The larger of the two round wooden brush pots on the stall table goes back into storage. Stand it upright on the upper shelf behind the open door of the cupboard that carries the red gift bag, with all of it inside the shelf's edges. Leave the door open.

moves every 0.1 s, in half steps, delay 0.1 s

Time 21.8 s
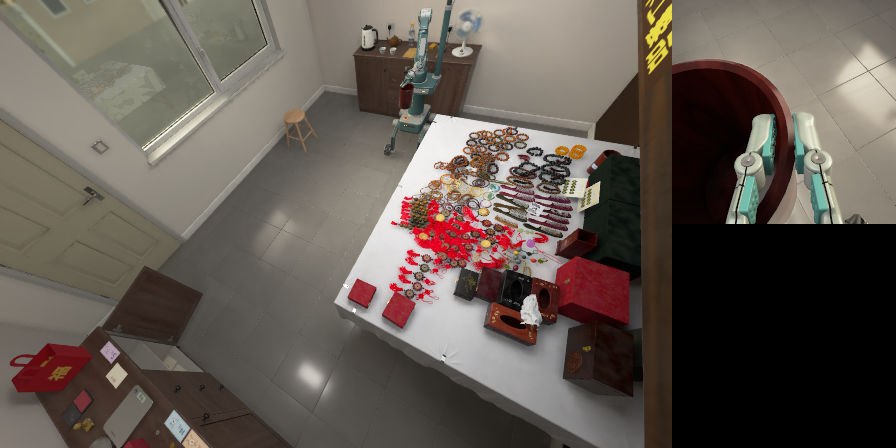C556 R598803790427547450444500583010

hold
hold
hold
hold
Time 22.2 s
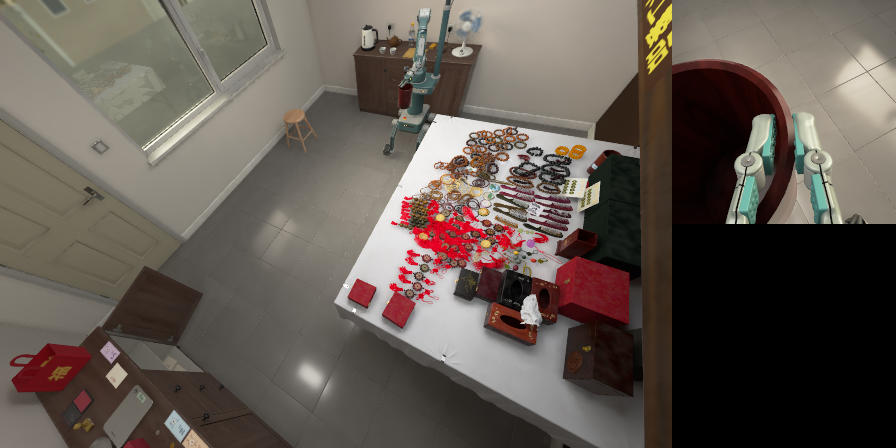C556 R597803790427547450444500583010

hold
hold
E507500
E527499
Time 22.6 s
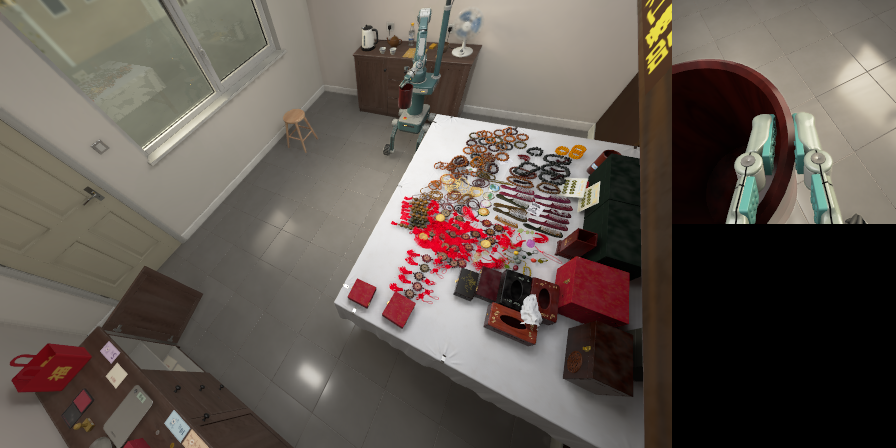C556 R597803790427547451444500583010

E557499
E590498
E618497
E638497
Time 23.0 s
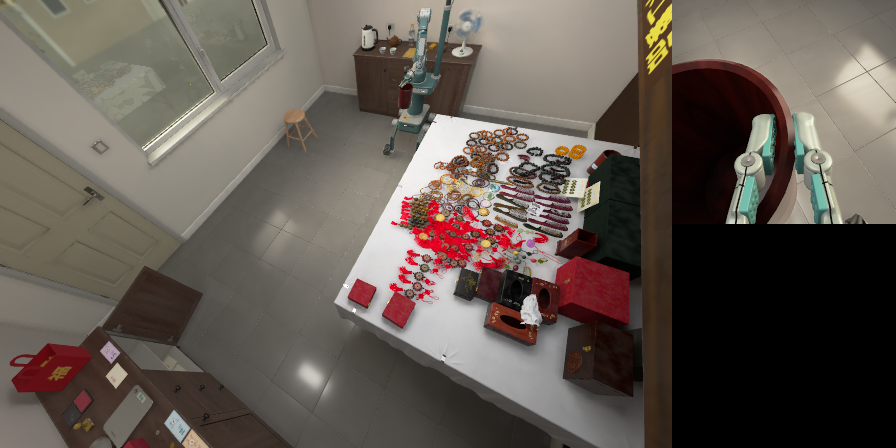C556 R597803790427547451444500583010

E648496
E646496
E633497
E609498
